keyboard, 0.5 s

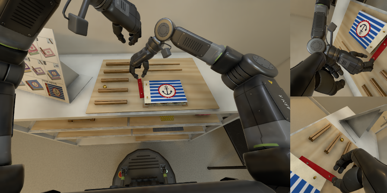R -24 349 373, 0 100 0, -99 0 -13, 15, tips 15 32 124, 24 62 125, 6 62 125, -9 40 66, -21 39 59. L -65 176 373, -18 82 54, -98 -16 -9, 10, tips 15 -35 124, 21 -59 126, 4 -59 125, -12 -60 122, -28 -62 109. Base. Head -3 47. Camera 1270, 1 82 57, 100 -1 0

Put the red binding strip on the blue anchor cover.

R> a2 f32 w7 q1 z7 thumb 0 -2 0 index 1 2 0 middle 0 2 0
